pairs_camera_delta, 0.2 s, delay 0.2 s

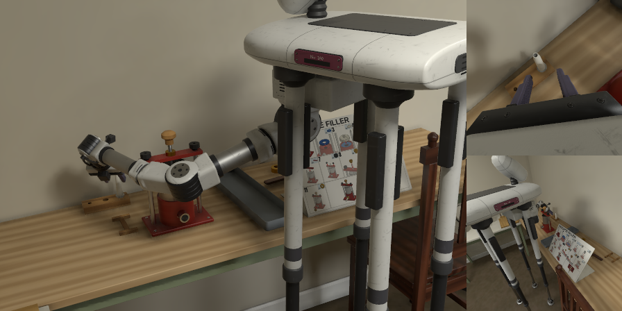R -401 78 1909, 13 46 88, 99 -3 -13, 49. Base. Camera 894, -5 -92 -38

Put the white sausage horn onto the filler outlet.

position x=-6 y=+24 z=+38 rotation rx=+1.9 ry=+2.1 rz=+2.5
